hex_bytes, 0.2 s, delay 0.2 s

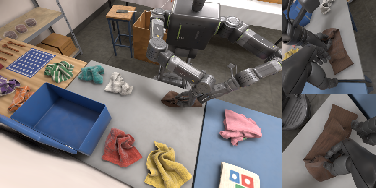R 223 697 422, -75 61 25, 58 79 -19, 1, tips 17 41 124, 23 57 126, 4 57 126, -12 49 122, -28 51 109. L 379 663 405, 0 100 0, 100 0 1, 55, tips 14 -12 125, 21 -82 125, 4 -82 126, -13 -82 122, -28 -85 109. Base. Camera 1514, 0 84 54, 100 0 0

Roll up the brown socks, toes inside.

7F97E1804800800800C347FC7AE8087FF83280280381F8068048187F28018127F98008008008008008006C6800800800800800800800800800800800800800800800800800800
